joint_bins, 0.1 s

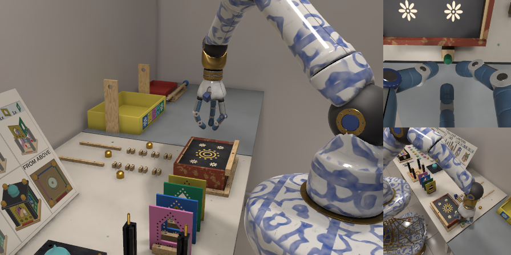R joints 16 43 -25 89 21 52 -36, 496 -281 887, 0 0 -100, 98 -21 0, 25, tips 0 -20 146, 17 10 147, -18 10 146. Torso joints 528. Base. Camera 38 641 1273, 46 -81 -36, -86 -51 4

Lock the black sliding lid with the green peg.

128 128 128 127 128 128 128 45 128 128 128 128 128 128 128 128 128 128 128 128 128
